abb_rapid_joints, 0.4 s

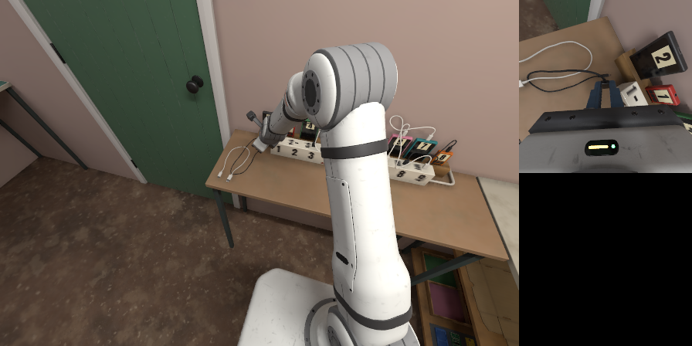R joints -33 36 107 19 0 -57, 612 354 98, 51 32 -80, 84 -39 38, 14. Torso joints 480. Base. Camera -4 173 705, 59 19 -78, 30 -95 0
MoveAbsJ [-32.7,36.4,106.7,19.1,-0.3,-57.4], vmax, fine, tool0;
g_MoveTo 14.0;
Set_torso [480.0];
Set_base [0.0,0.0,0.0];

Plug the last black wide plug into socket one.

MoveAbsJ [-32.5,35.2,109.4,16.2,-4.5,-45.8], vmax, fine, tool0;
g_MoveTo 0.0;
Set_base [-0.1,0.0,0.0];
